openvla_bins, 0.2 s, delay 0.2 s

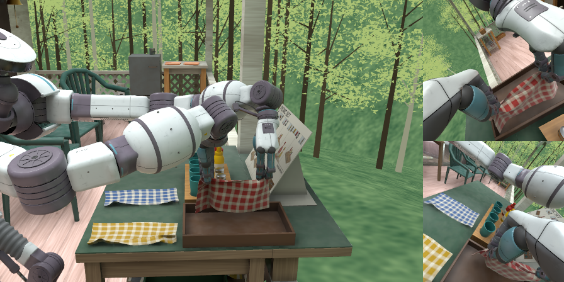R -17 107 1209, -2 94 33, -6 -33 94, 0, tips 18 46 154, 29 60 154, 6 63 155. L 158 102 1225, -1 94 33, -6 -33 94, 0, tips 22 -51 153, 32 -60 154, 6 -59 153. Base. Camera 633, 1 -95 -31

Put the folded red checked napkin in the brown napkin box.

128 132 129 128 128 128 1 128 128 128 128 128 128 128 128 128 128 132 129 128 128 128 0 128 128 128 128 128 128 128 128 128 128 128 128
